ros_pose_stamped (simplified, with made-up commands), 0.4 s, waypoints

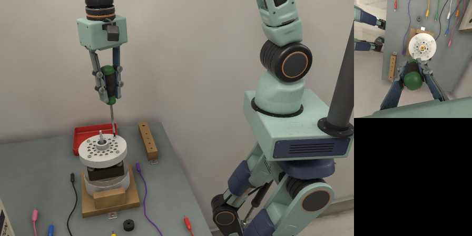R 501 75 293, 0 2 -100, 78 62 1, 26. Base. Camera 385 810 642, -6 -86 -51, -100 7 0
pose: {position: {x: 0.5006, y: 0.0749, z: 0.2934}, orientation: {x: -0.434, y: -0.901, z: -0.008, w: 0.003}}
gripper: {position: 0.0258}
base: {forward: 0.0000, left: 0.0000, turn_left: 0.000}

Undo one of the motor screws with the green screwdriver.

pose: {position: {x: 0.4997, y: 0.0718, z: 0.2905}, orientation: {x: -0.036, y: -0.999, z: -0.005, w: -0.002}}
gripper: {position: 0.0000}
base: {forward: 0.0002, left: -0.0001, turn_left: 0.000}
